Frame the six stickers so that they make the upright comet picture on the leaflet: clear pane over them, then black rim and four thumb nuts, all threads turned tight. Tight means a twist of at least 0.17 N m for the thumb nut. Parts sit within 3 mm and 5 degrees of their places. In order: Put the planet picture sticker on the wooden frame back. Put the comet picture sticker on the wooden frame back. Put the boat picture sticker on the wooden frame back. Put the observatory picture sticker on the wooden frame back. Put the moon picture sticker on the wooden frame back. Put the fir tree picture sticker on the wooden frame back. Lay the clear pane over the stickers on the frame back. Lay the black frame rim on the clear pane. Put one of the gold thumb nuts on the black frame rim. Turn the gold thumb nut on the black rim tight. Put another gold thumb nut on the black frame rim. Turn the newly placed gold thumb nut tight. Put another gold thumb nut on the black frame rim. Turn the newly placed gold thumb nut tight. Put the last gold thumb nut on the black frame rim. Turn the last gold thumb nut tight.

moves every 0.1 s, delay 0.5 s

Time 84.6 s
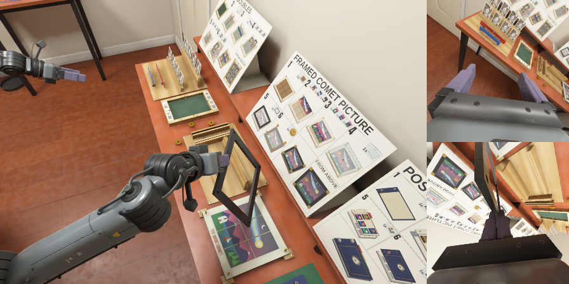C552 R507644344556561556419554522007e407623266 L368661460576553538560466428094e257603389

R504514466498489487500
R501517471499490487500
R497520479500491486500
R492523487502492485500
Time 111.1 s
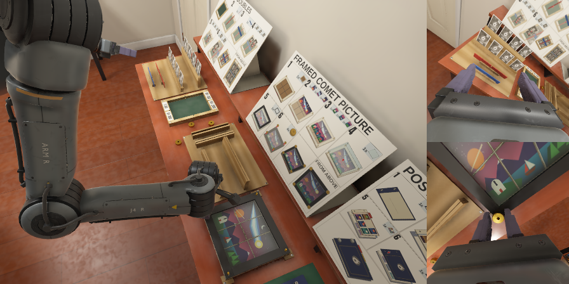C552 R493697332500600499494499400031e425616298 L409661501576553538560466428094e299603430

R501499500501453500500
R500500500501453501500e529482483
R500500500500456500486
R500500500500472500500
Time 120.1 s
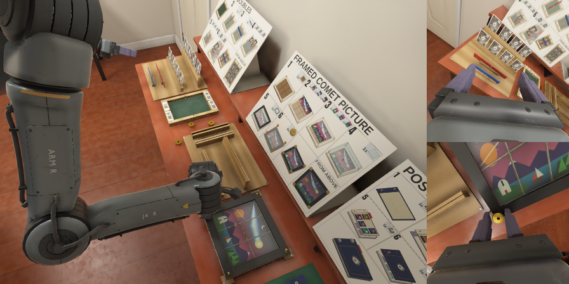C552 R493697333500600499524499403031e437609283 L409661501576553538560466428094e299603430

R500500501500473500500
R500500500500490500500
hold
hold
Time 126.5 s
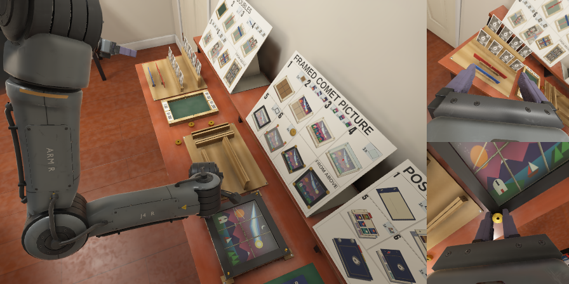C552 R493697332500600500481500402023e430613292 L409661501576553538560466428094e299603430

R501500500
hold
hold
hold
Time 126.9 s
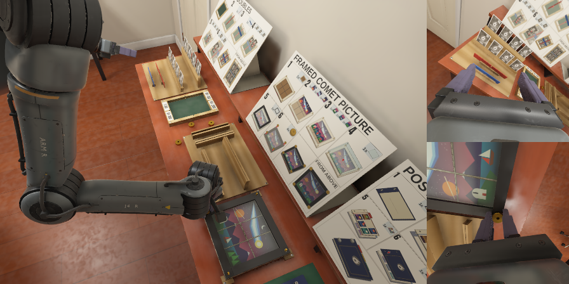C552 R493697332500600500418500442023e419619310 L409661501576553538560466428094e299603430

hold
hold
R500500500500493500500
R500500500500483500500e505498486
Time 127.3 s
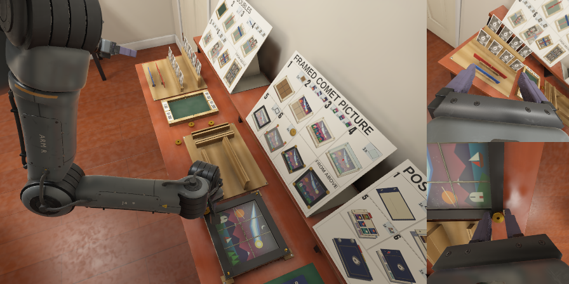C552 R493697332500600500414500450031e418619312 L409661501576553538560466428094e299603430

R500499500500469500500
R500499500500457500500
R501500499500453500500e522488461
R500500499500453500500
R499500500500453500500e525485466
R500500500500452500500
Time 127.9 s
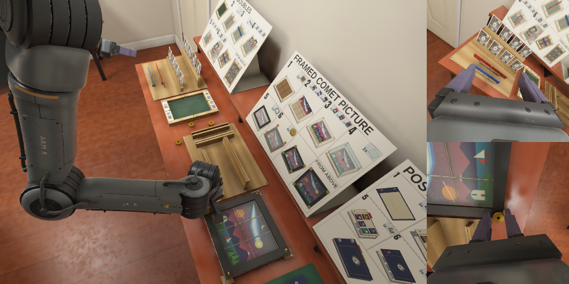C552 R493697333500600500424500435031e421618306 L409661501576553538560466428094e299603430

R500500500501452500500e527484473
R500500500501452500500
R500500501500453500500e529482479
R501499500500453500500
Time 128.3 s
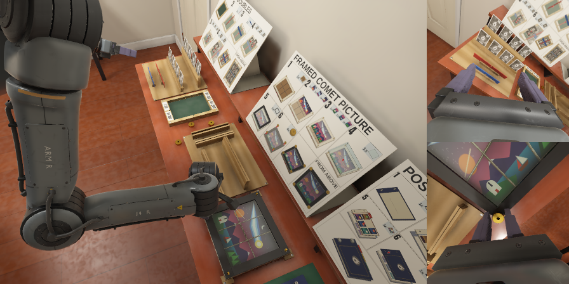C552 R493697333500600499487499401031e432612289 L409661501576553538560466428094e299603430

R500500500500453500500e529482484
R500500500500456500485
R499500500500472501500
R500500500501490501500
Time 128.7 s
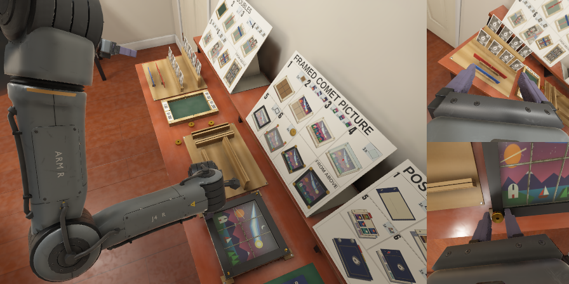C552 R493697332500600500557500418031e445604278 L409661501576553538560466428094e299603430

R500500500501498500500
hold
hold
hold
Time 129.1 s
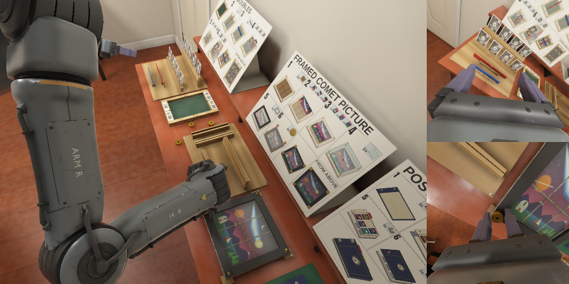C552 R493697333500600499596499471031e457597272 L409661501576553538560466428094e299603430

hold
hold
R501500500500522500500e483511507
R501500500500544500500
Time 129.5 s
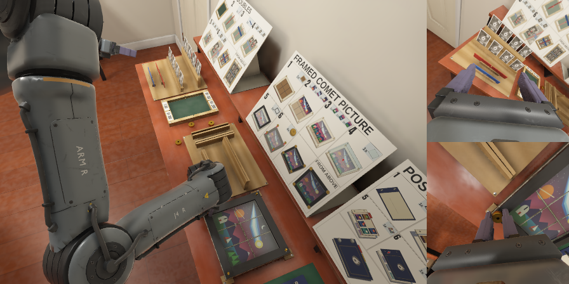C552 R493697333500600500597500476023e457597272 L409661501576553538560466428094e299603430

R500500500500551500500e467520517
R500500501500551500500
R500500501500551500500e468520524
R500500501500551500500
R500500501500551500500e470518530
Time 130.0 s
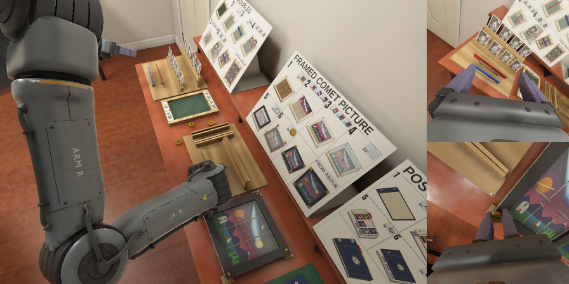C552 R493697332500600500584500446023e450601275 L409661501576553538560466428094e299603430

R500500501500550500500
R500500501500551500500e472516537
R500500501500551500500
R500500501500551500500e476513543
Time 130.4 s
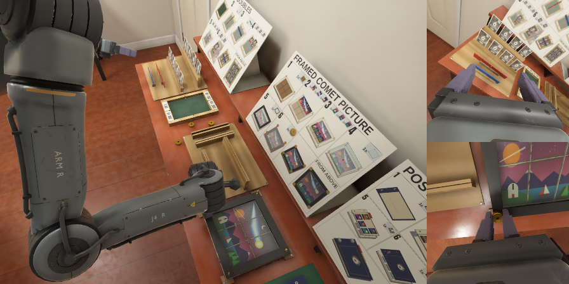C552 R493697332500600500520500402023e436609284 L409661501576553538560466428094e299603430

R500500501500547500510
R500500501500529500508
R500500501500510500500
R500500501500502500500
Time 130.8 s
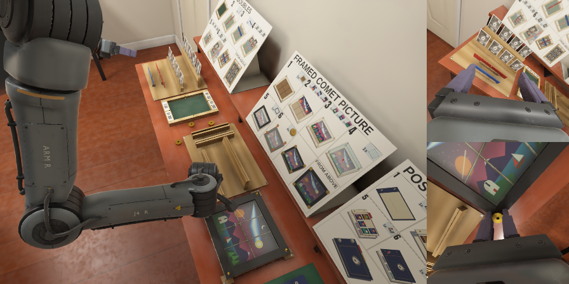C552 R493697332500600500445500416023e424616300 L409661501576553538560466428094e299603430

hold
hold
hold
hold
